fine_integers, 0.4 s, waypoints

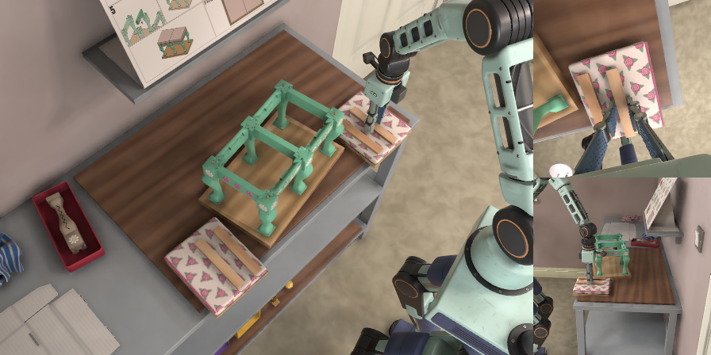R 436 -275 845, 0 0 -100, -20 -98 0, 22. Base. Camera 204 609 1966, 28 -44 -85, -82 -57 2
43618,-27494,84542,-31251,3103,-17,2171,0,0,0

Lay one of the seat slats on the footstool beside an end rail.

44675,-26443,99369,-31778,2106,-347,0,-3,0,0
